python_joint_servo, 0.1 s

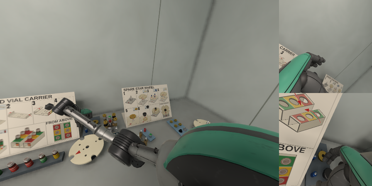R joints 58 -1 -25 57 -15 -95 67, 661 -164 945, 1 -1 -100, 62 -79 1, 50, tips 15 15 125, 24 80 125, 6 80 126, -10 40 66, -21 39 59. L joints 36 24 4 112 99 -66 48, 461 110 1291, -24 -97 1, -95 23 -19, 96, tips 15 12 123, 21 -106 124, 4 -106 125, -13 -107 122, -28 -104 102. Torso joints 296. Base. Head -46 22. Camera 99 -66 1385, 62 -67 -41, -71 -70 5
right.servo_j([1.013, -0.015, -0.440, 1.003, -0.269, -1.651, 1.175])
right.gripper.move(0.050)
right.move_thumb(0.015, 0.015, 0.125)
right.move_index(0.024, 0.080, 0.125)
right.move_middle(0.006, 0.080, 0.126)
right.move_ring(-0.010, 0.040, 0.066)
right.move_little(-0.021, 0.039, 0.059)
left.servo_j([0.626, 0.411, 0.075, 1.963, 1.721, -1.152, 0.834])
left.gripper.move(0.096)
left.move_thumb(0.015, 0.012, 0.123)
left.move_index(0.021, -0.106, 0.124)
left.move_middle(0.004, -0.106, 0.125)
left.move_ring(-0.013, -0.107, 0.122)
left.move_little(-0.028, -0.104, 0.102)
torso.move(0.296)
base.move(0.000, 0.000, 0.000)
head.move(-0.798, 0.377)

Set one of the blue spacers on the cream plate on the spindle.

right.servo_j([0.985, -0.010, -0.460, 0.958, -0.254, -1.590, 1.213])
right.gripper.move(0.045)
right.move_thumb(0.015, 0.014, 0.125)
right.move_index(0.024, 0.079, 0.125)
right.move_middle(0.006, 0.078, 0.126)
left.servo_j([0.625, 0.411, 0.075, 1.963, 1.722, -1.152, 0.833])
